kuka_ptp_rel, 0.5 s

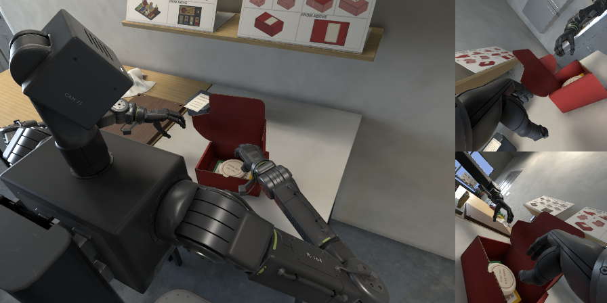R joints 17 54 -43 128 40 -22 14, 440 -68 142, 34 49 -80, 54 59 60, 29, tips 13 17 105, 18 59 106, 3 57 105, -10 58 102, -23 59 92. L joints 28 67 -44 100 136 -35 -75, 498 222 128, 24 -49 -84, -44 71 -55, 60, tips 13 -3 105, 18 -76 105, 3 -76 105, -10 -75 103, -23 -77 91. Torso joints 716. Base. Camera -147 -388 817, 62 38 -69, 46 -88 -8

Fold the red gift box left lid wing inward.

R: PTP_REL {A1 47.36, A2 5.09, A3 -54.29, A4 -6.78, A5 3.31, A6 24.92, A7 7.67}
R: GRIP(10.1)
R: SET_thumb({thumb_x 0.1, thumb_y 7.1, thumb_z 0.1})
R: SET_index({index_x 0.0, index_y -8.9, index_z 0.1})
R: SET_middle({middle_x 0.0, middle_y -7.6, middle_z 0.1})
R: SET_ring({ring_x 0.0, ring_y -7.6, ring_z 0.1})
R: SET_little({little_x 0.0, little_y -7.6, little_z 0.0})
L: PTP_REL {A1 12.78, A2 0.47, A3 -13.92, A4 4.97, A5 -22.64, A6 10.32, A7 27.86}
L: GRIP(59.9)
L: SET_little({little_x 0.1, little_y -1.1, little_z -0.1})
SET_torso({t1 -0.8})
